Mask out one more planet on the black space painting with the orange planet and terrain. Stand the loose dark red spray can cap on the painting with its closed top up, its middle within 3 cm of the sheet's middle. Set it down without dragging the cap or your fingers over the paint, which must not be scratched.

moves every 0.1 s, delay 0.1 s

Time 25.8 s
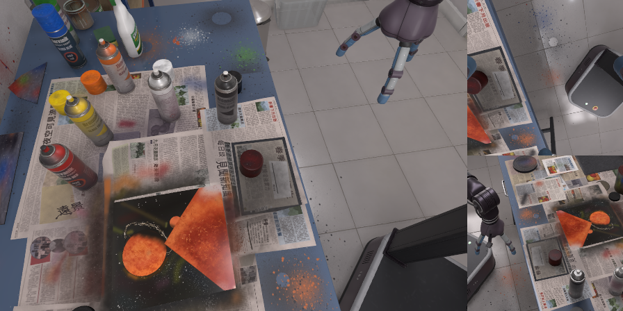C563 R573602357500600500581500441142t500418647i571541647m429541647e589541337

hold
R498500499501500501500t500506500i495497500m505497500
R495500497502499502500t500512500i490494500m510494500
R488499493504498505500t500511500i490494500m510494500
R481499488507497508500i498499500m502499500
R473497484509496512500t500501501i496498501m504498501
R467494480512495516500t500496500i498499500m501499500
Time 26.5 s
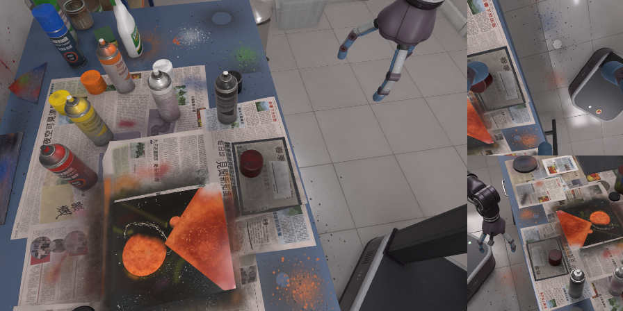C563 R569602355495600505582507443125t500431647i562535647m439535647e589541331

R462491478513494519500t500501499m503499499
R460488476514494520500t500503499i499499499m501499499
R459484475513494521500t500505500i496497500m504498500
R459481475513494521500t500511501i487492501m513492501
R459478475512494522500t500501500i498499500m503499500
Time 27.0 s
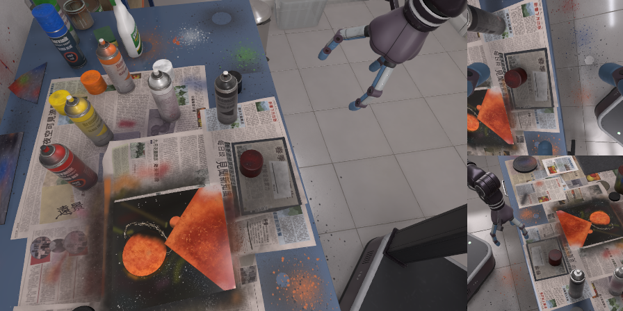C563 R554598346470593520580536453115t500433647i556532647m444533647e590541315

R460475476512494522500i504503499m496502499
R460472476511494522500
R460470476511495522500
R461467476510495523500m498501500
R461464476510495523500
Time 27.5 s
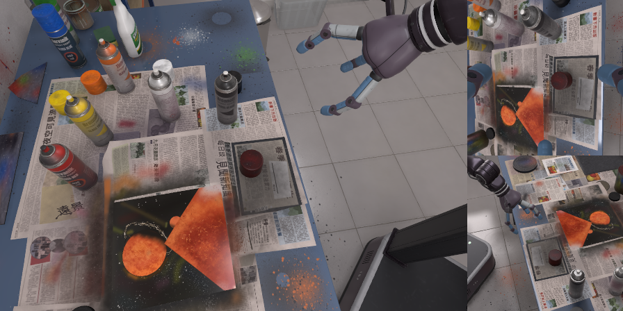C563 R537588337443577530569564467117t500433647i557533647m443533646e591541301

R464464478509495522500
R467466480508495520500
R473472484506496516500
R480478488504497512500
R488486493502498508500
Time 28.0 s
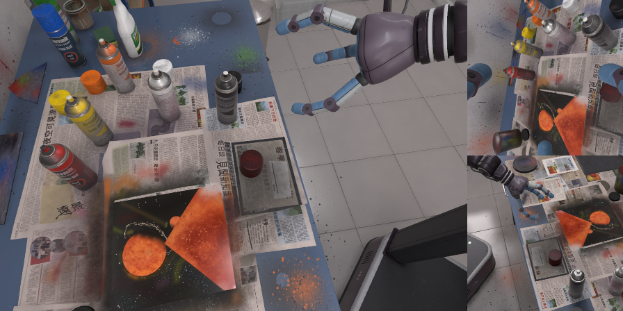C563 R524575330424555533551583479118t500433647i558533646m442533647e590541294

hold
hold
hold
hold
hold
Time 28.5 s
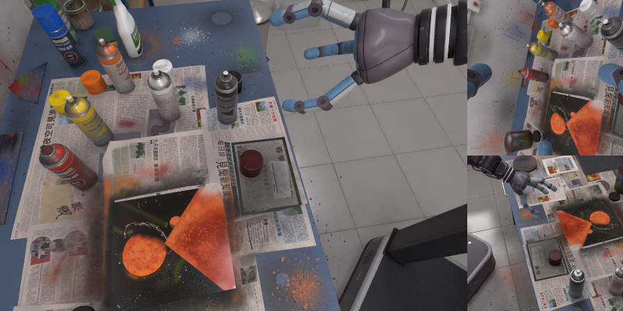C563 R521572328420551533547586480118t500433647i558533646m442533647e590541293

R500502500
R500506500e500506499
R500511500e500511499
R500516500e500516499
R500521499e500522499
R500526499e499525500
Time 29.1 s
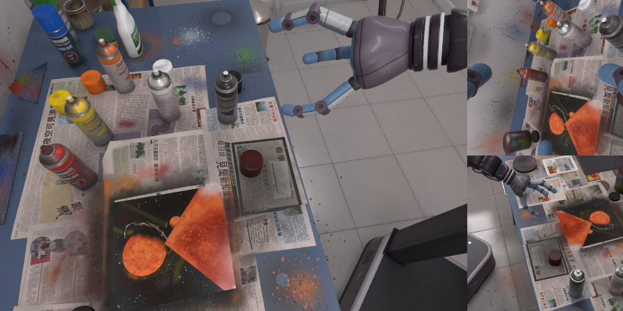C563 R521576328420551533547586480118t500433647i558533646m442533647e590545293

R500531500e499529500
R500536500e498530501
R500537500e498531501
R500537500e498531501
R500536500501500501500e499531500
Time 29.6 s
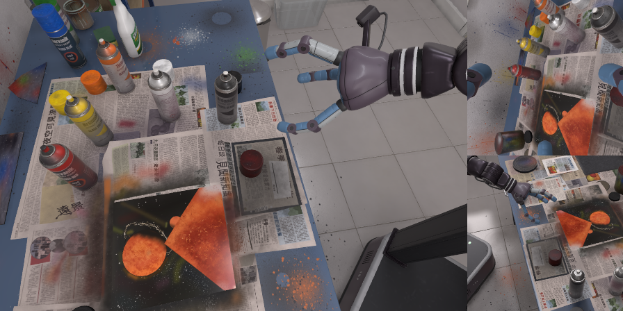C563 R521589328421552532548585480118t500433647i558533646m442533647e590557293

R500534500e499531500
R500534500e500531500
R500535500e499531500
R500535500e499531500
R500535500e499531500
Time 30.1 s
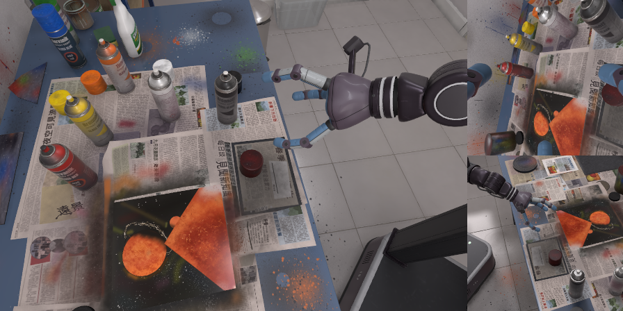C563 R521601328421552533548585480118t500433647i558533646m442533647e590569293

R500535500e499531500
R500533500e500531500
R500533500e500531500
R500533500e500531500
R500534500e500531500
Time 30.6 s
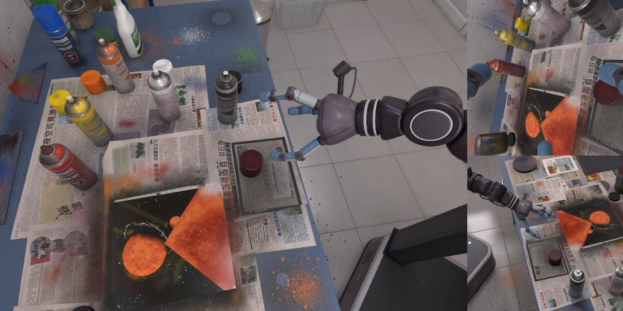C563 R521614328421552533548585480118t500433647i558533646m442533647e590582293

R500534500e500531500
R500534500e499531500
R500534500e500531500
R500535500e499531500
R500534500e500531500
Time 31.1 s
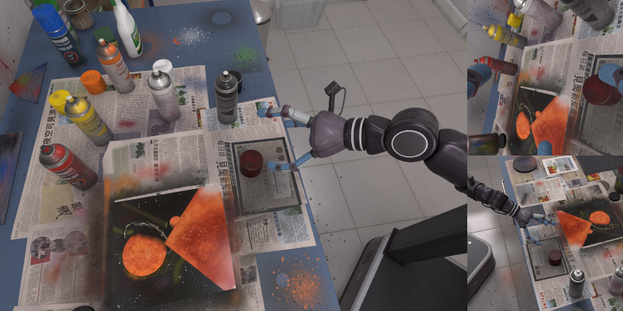C563 R521626328421552533548585480118t500433647i558533646m442533647e590594293

R500534500e500531500
R500534500e500531500
R500535500e499531500
R500535500e499531500
R500534500e500531500
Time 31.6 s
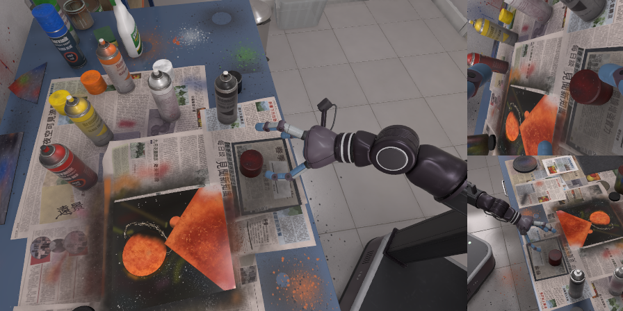C563 R521639328421552533548585480118t500433647i558533646m442533647e590607293

R500534500e500531500
R500532500e500531500
R500530500e501531499
R500525500e502529499
R500520500e502523499
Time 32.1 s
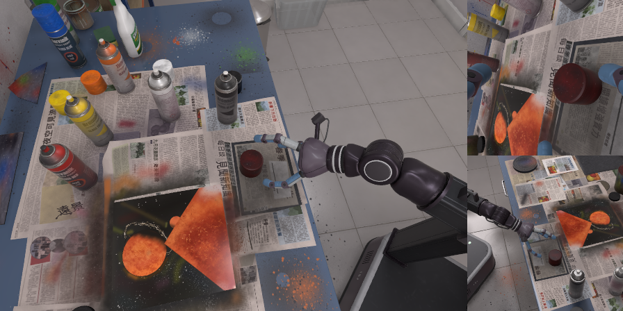C563 R521650328421551533547586480118t500433647i558533646m442533647e590619293

R500514500e501515500
hold
hold
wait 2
R498503501499500499500t500506500i496497500m504498500
R494506504499500497500
